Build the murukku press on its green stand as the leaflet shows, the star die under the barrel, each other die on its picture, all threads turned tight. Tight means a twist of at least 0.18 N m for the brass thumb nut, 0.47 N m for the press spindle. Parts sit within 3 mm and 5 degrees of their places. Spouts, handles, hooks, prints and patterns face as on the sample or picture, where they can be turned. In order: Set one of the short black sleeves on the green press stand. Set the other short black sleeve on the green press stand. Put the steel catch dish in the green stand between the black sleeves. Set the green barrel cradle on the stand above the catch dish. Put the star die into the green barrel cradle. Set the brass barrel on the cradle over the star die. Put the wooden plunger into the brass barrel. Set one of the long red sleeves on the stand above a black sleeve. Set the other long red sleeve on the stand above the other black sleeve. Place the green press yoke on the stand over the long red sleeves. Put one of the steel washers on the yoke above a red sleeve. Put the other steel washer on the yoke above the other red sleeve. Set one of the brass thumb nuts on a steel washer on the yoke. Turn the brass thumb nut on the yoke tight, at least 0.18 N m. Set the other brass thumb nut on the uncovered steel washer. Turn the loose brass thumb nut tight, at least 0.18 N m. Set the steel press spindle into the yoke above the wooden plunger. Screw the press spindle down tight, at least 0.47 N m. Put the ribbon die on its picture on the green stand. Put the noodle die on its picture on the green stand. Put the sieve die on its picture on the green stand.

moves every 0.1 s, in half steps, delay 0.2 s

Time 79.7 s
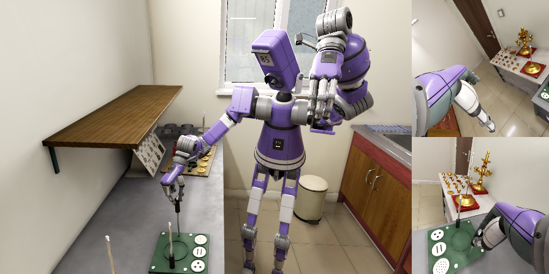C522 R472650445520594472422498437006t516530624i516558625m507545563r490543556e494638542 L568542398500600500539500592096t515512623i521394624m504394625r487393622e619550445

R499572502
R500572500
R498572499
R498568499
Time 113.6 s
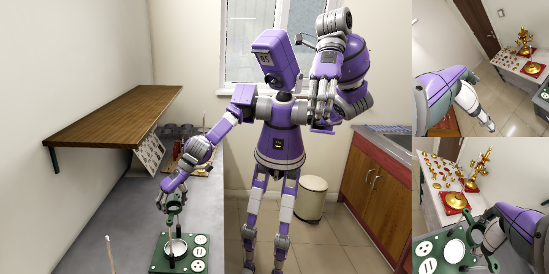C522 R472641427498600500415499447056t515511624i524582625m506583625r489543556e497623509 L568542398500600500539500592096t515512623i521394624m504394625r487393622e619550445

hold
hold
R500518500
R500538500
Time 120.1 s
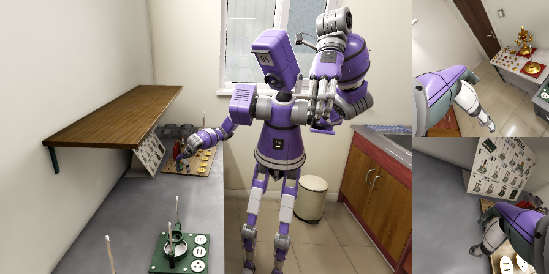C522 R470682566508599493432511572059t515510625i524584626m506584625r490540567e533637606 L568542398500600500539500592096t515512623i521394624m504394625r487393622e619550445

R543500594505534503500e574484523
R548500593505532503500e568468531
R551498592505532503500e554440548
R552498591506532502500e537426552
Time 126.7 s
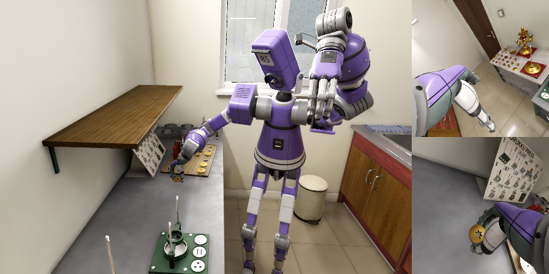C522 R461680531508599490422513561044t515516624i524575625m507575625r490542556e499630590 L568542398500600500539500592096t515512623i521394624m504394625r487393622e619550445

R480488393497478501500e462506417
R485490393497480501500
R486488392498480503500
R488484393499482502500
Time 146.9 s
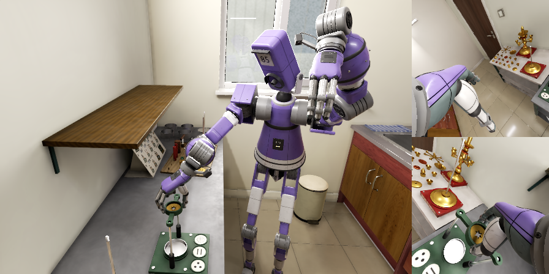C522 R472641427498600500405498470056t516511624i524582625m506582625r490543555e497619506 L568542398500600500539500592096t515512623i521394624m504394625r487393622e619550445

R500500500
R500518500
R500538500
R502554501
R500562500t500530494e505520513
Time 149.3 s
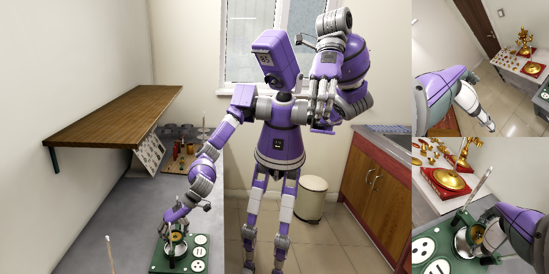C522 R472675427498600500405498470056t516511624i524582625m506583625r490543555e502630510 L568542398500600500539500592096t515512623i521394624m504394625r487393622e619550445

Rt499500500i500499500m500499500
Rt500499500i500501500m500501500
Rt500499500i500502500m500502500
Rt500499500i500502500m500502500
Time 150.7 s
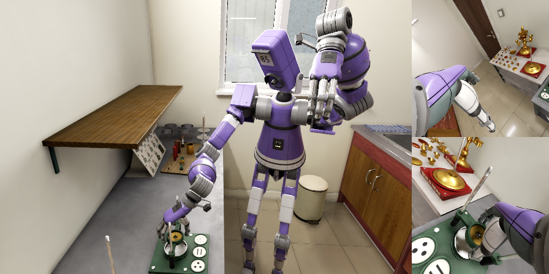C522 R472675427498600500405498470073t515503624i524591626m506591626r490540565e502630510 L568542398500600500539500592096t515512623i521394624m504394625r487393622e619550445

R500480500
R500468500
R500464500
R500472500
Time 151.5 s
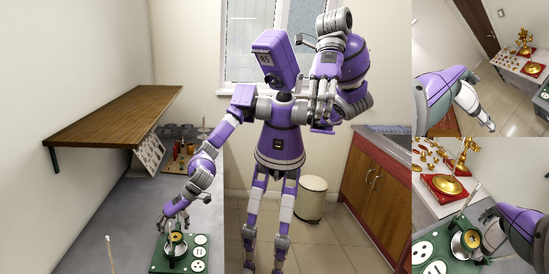C522 R471667427498600500405498470073t515503624i524591626m506591626r490540566e500628510 L568542398500600500539500592096t515512623i521394624m504394625r487393622e619550445

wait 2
R500510500
R500522500498500499500
R502532501498502499500
R500534500
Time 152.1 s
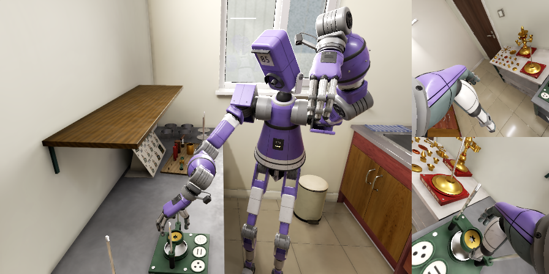C522 R471668427498600500405498470073t515503624i524591626m506591626r490540566e501629510 L568542398500600500539500592096t515512623i521394624m504394625r487393622e619550445

R500526500e501502503
R499518502
hold
hold
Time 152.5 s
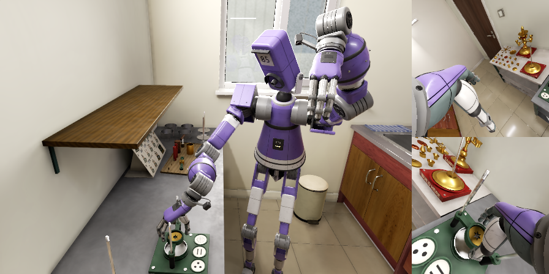C522 R472674427498600500404498471073t515503624i524591626m506591626r490540566e502630511 L568542398500600500539500592096t515512623i521394624m504394625r487393622e619550445

R501500498t500502500i499498500m500498500
Rt500505500i499496500m500495500
Ri500496500
Rt500504500i500496500m500495500
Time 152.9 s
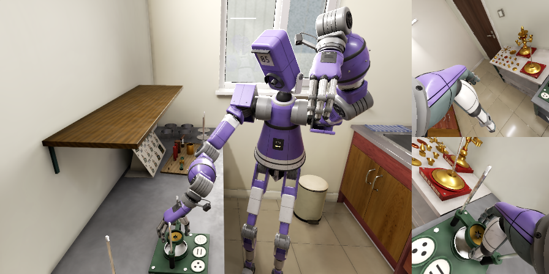C522 R472675427499600500404499471071t515504624i524590626m506590626r490540566e502630511 L568542398500600500539500592096t515512623i521394624m504394625r487393622e619550445

Rt500504500i500496500m500495500
Rt500504500i500496500m500495500
Rt500499500i500496500m500499500
Rt500505500i500498500m500497499
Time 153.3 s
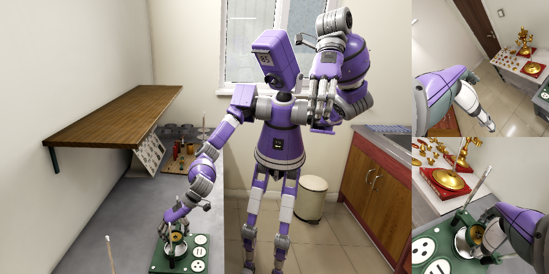C522 R472675427499600500404498471061t515508624i524584626m506584626r490540566e502630511 L568542398500600500539500592096t515512623i521394624m504394625r487393622e619550445

Rt501517499i499493500m500492498r500500498
Rt501528496i499488499m500487497r500500497
Rt501530495i499486499m500486497r500500497
Rt502530494i499485498m500484496r500500497
Ri499484498r500500497
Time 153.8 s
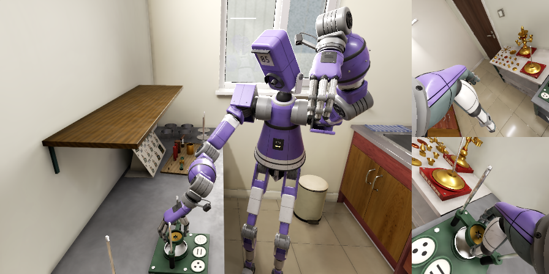C522 R472675427499600500404499471057t515511624i524583626m506583625r490540562e502630511 L568542398500600500539500592096t515512623i521394624m504394625r487393622e619550445

Rr500500497
Rr500501497
R500496500
R500482500
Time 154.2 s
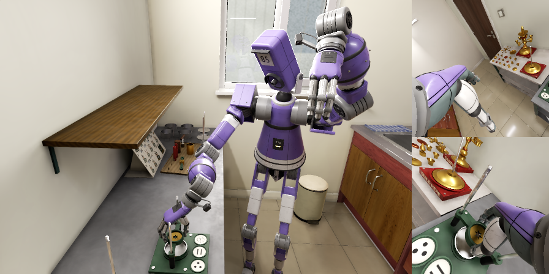C522 R472675427499600500404499471057t515511624i524583626m506583625r490541559e502630511 L568542398500600500539500592096t515512623i521394624m504394625r487393622e619550445

R498462499i498485498m500484497r500501498
R500440500
R500426500
R500420500
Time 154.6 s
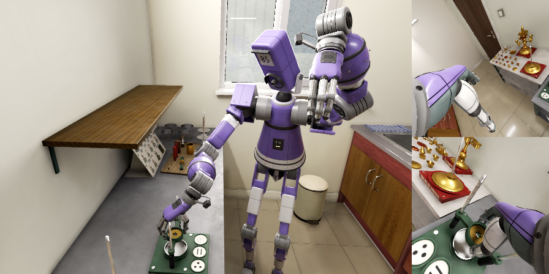C522 R471668427498600500404498471057t516511624i524583625m506582625r490542557e500628510 L568542398500600500539500592096t515512623i521394624m504394625r487393622e619550445

R500422500
R500422500
R500422500
R500426500e486466486
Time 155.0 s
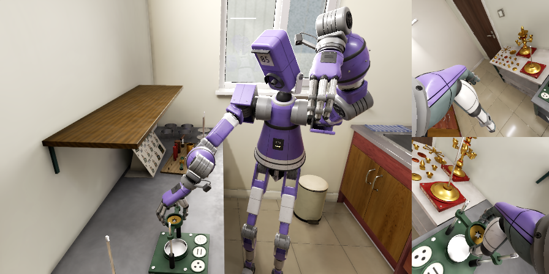C522 R471651427498600499404498471057t516511624i524583625m506582625r490542556e498623508 L568542398500600500539500592096t515512623i521394624m504394625r487393622e619550445

R499430502e485466490
R494446513500498500500
R487462527498496499500
R473474554496494499500
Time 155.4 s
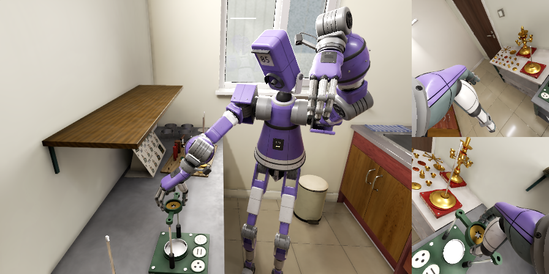C522 R471636428498600499405498470057t516511624i524583625m506582625r490542556e495617506 L568542398500600500539500592096t515512623i521394624m504394625r487393622e619550445

R462478578494492498500
R459490597494494498500
R464502604496496499500
R471514604499502497500
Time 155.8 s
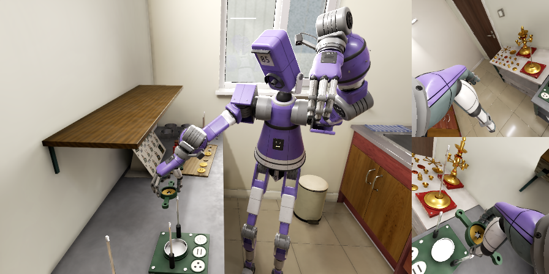C522 R463633447499600494406497465057t516511624i524583625m506582625r490542556e486620522 L568542398500600500539500592096t515512623i521394624m504394625r487393622e619550445

R478524604501506496500
R484532603501510496500e485506605
R488538603502512497500
R490540604503514495500
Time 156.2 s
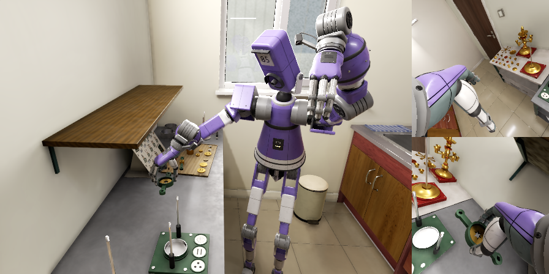C522 R459637467501600494405499469057t516511624i524583625m506582625r490542556e482623545 L568542398500600500539500592096t515512623i521394624m504394625r487393622e619550445

R491540603503514495500
R490534601505514496500
R490530601504514498500
R489530606502514497500
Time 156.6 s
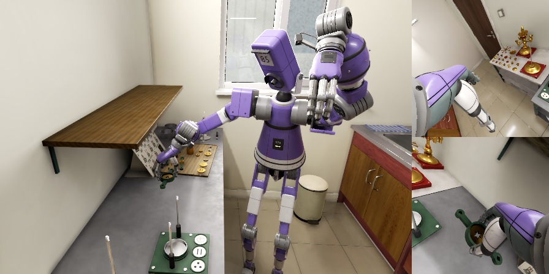C522 R457646489504600495402502479057t516511624i524583625m506582625r490542556e483623568 L568542398500600500539500592096t515512623i521394624m504394625r487393622e619550445

R491530607502512497500
R492530605502512497500
R491532607504514498500
R492532605503516499500
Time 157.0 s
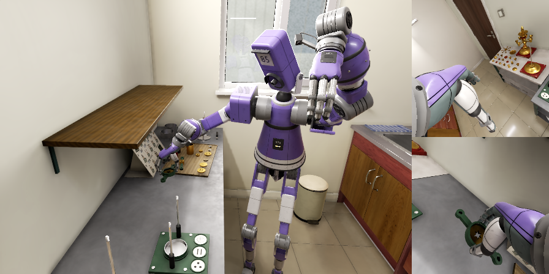C522 R455653513506600496401505488057t516511624i524583625m506582625r490542556e494626588 L568542398500600500539500592096t515512623i521394624m504394625r487393622e619550445

R493530606503514499500
R496528606503514499500
R500526608503514499500
R503524606502514501500e579496551
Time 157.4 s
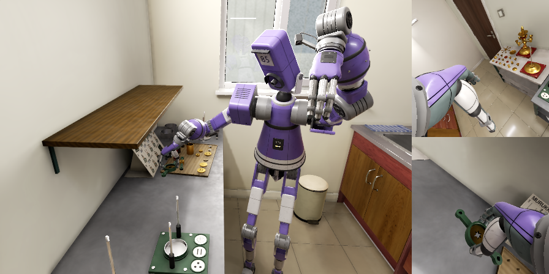C522 R453660539506600496400506500057t516511624i524583625m506582625r490542556e511630602 L568542398500600500539500592096t515512623i521394624m504394625r487393622e619550445

R507526608503514502500e583490549
R512526607503514502500e584492540
R515526604502514504500e584490533
R515530604502514504500
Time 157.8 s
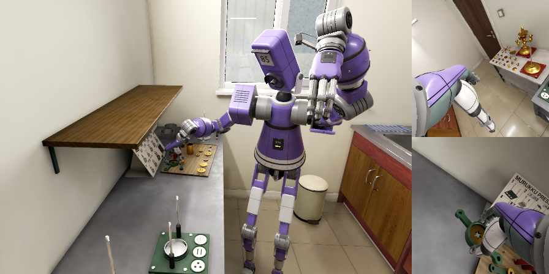C522 R455665560505600497401505509057t516511624i524583625m506582625r490542556e530629612 L568542398500600500539500592096t515512623i521394624m504394625r487393622e619550445

R514528601502514504500
R517530603502516504500
R517532603502516504500
R515532599503514502500
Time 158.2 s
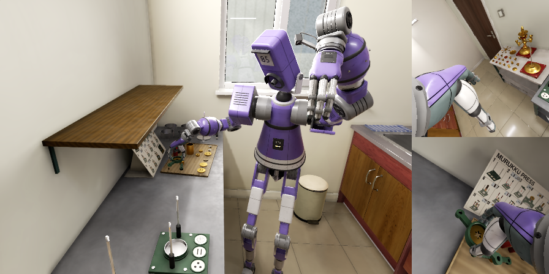C522 R458673586501600498402501522057t516511624i524583625m506582625r490542556e547627617 L568542398500600500539500592096t515512623i521394624m504394625r487393622e619550445

R513532588503512502500
R511528566503510502500t501530494r500501499
R508522539502506501500
R502512518
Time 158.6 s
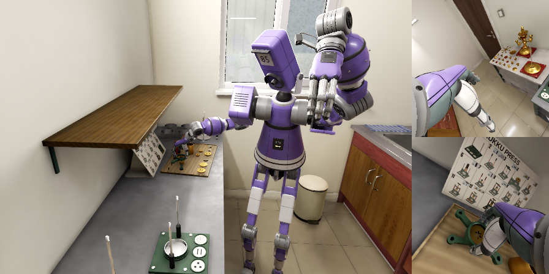C522 R461680602500600500404500529057t516511624i524583625m506582625r490543556e557625617 L568542399500600500539500592096t515512623i521394624m504394625r487393622e619550445

hold
R501498498
hold
hold
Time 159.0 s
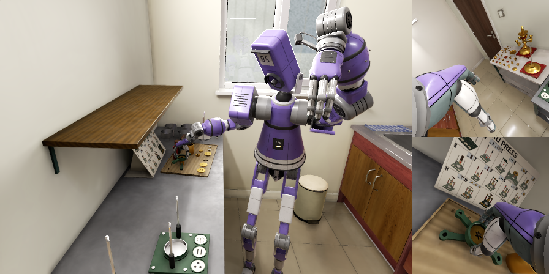C522 R461681605499600500405499530057t515511624i524583625m506582625r490543555e557625617 L568542398500600500539500592096t515512623i521394624m504394625r487393622e619550445

R500498500
R500502500
R500512500502500501500
R500516500
R498516499
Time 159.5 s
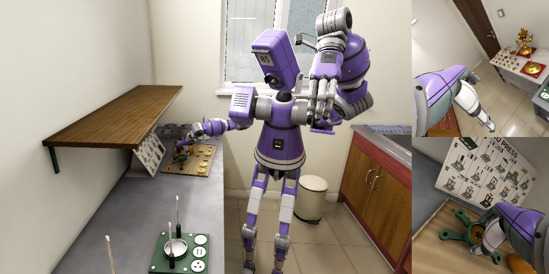C522 R461683605499600501405499530057t515511624i524583625m506582625r490543555e558626616 L568542398500600500539500592096t515512623i521394624m504394625r487393622e619550445

R499512502
R500510500e500500500
R500506500
R500502500
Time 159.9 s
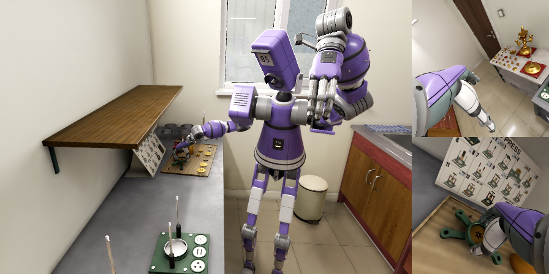C522 R461686605499600501405499530057t515511624i524583625m506582625r490543555e557627615 L568542398500600500539500592096t515512623i521394624m504394625r487393622e619550445

R500500500500498500500
R500498500500492500500
R502498501500486500500
R502498501500484500500
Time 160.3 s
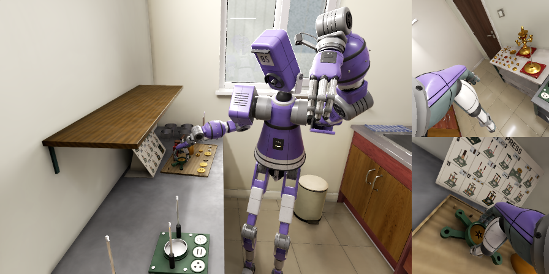C522 R461686605499600501404499526057t515511624i524583625m506582625r490543555e557627616 L568542398500600500539500592096t515512623i521394624m504394625r487393622e619550445

R500498500500488500500
hold
R499492497
R501484498
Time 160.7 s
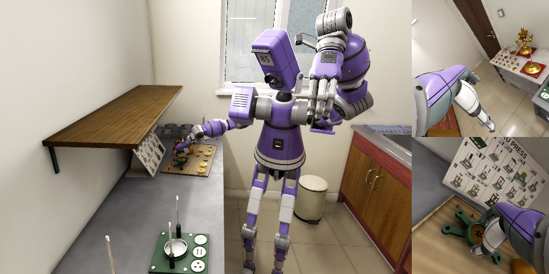C522 R461686605499600501402499520057t515511624i524583625m506582625r490543555e557623618 L568542398500600500539500592096t515512623i521394624m504394625r487393622e619550445

R500476500
R500476500
R500482500
R500492500
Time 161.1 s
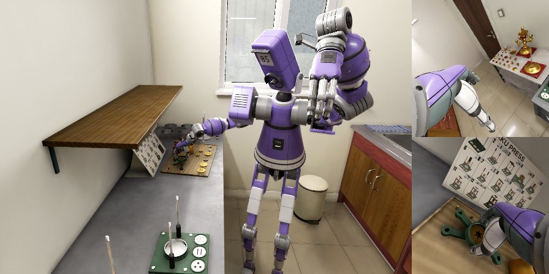C522 R461682605499600501402499520057t515511624i524583625m506582625r490543555e557622619 L568542398500600500539500592096t515512623i521394624m504394625r487393622e619550445

hold
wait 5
R500488483500498500500
R496476463500496500500
R490468436498492499500
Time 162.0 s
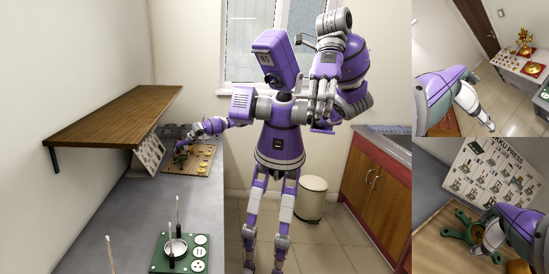C522 R461681603499600501402499519057t515511624i524583625m506582625r490543555e557621619 L568542398500600500539500592096t515512623i521394624m504394625r487393622e619550445

R486466413498490499500
R484466398497488498500
R485468396498488496500
R485470396499488497500e433516489
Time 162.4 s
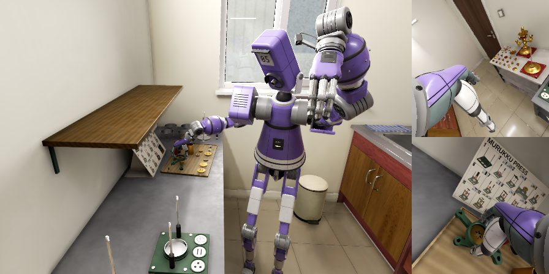C522 R458674585500600500401500512057t515511624i524583625m506582625r490543555e550624618 L568542398500600500539500592096t515512623i521394624m504394625r487393622e619550445

R485470393497488498500e426514484
R485472396497488498500e424514477
R487472395497488498500e417514469
R488472396498490496500e414512464
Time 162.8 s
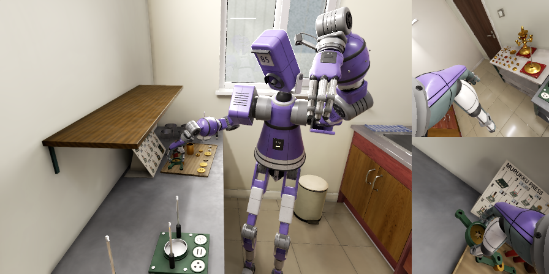C522 R456669565501600498400502504057t515511624i524583625m506582625r490543555e534627614 L568542398500600500539500592096t515512623i521394624m504394625r487393622e619550445

R490472397498490499500t503530494
R495470393498488499500
R500470396498488499500
R503468396497488501500
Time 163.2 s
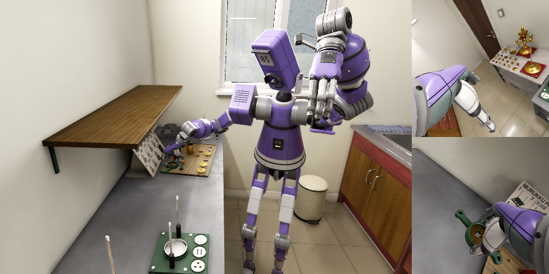C522 R453663542503600498400503496057t515511624i524583625m506582625r490543555e515630605 L568542398500600500539500592096t515512623i521394624m504394625r487393622e619550445

R503466396497490501500e420486439
R504464397497490501500e421478435
R506464398497488501500e426476431
R509464397497488501500
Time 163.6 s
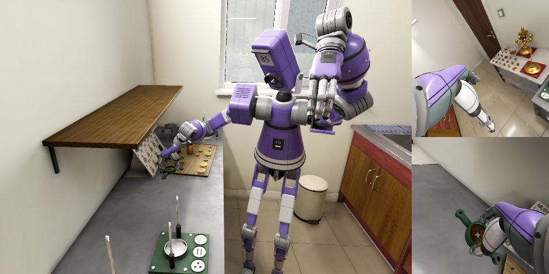C522 R454656519503600497401503488057t516511624i524583625m506582625r490543555e497627591 L568542398500600500539500592096t515512623i521394624m504394625r487393622e619550445

R509464397497490501500
R508460399496490502500
R506456398496488502500
R504454401496486502500
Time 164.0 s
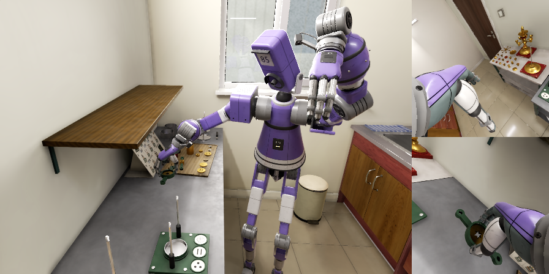C522 R455649496503600496402502479057t516511624i524583625m506582625r490543555e483621573 L568542398500600500539500592096t515512623i521394624m504394625r487393622e619550445

R502452400496484502500
R509456397496486502500
R514460396496490502500
R523470395
